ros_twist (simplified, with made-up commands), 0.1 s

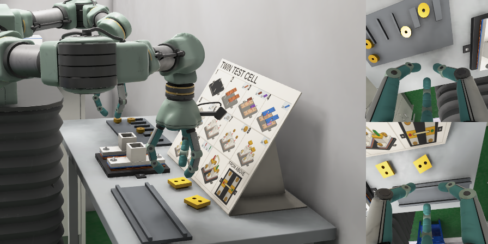R 411 -380 100, 0 1 -100, -61 -79 -1, 55, tips 0 -35 146, 31 17 147, -31 18 147. L 391 139 88, 0 0 -100, 26 -97 0, 31, tips 0 23 147, 20 -12 147, -20 -12 147. Base. Camera 10 -1537 535, 32 91 -27, 95 -32 4

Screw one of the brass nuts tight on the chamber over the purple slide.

right_twist: {linear: {x: 0.000, y: 0.000, z: 0.000}, angular: {x: 0.00, y: 0.00, z: 0.00}}
right_gripper: {position: 0.055}
right_thumb: {thumb_x: 0.000, thumb_y: 0.000, thumb_z: 0.000}
right_index: {index_x: 0.000, index_y: 0.000, index_z: 0.000}
right_middle: {middle_x: 0.000, middle_y: 0.000, middle_z: 0.000}
left_twist: {linear: {x: 0.073, y: 0.227, z: -0.025}, angular: {x: 0.02, y: -0.02, z: 0.06}}
left_gripper: {position: 0.031}
left_thumb: {thumb_x: 0.000, thumb_y: 0.000, thumb_z: 0.000}
left_index: {index_x: 0.000, index_y: 0.000, index_z: 0.000}
left_middle: {middle_x: 0.000, middle_y: 0.000, middle_z: 0.000}
cmd_vel: {linear: {x: 0.000, y: 0.000}, angular: {z: 0.00}}
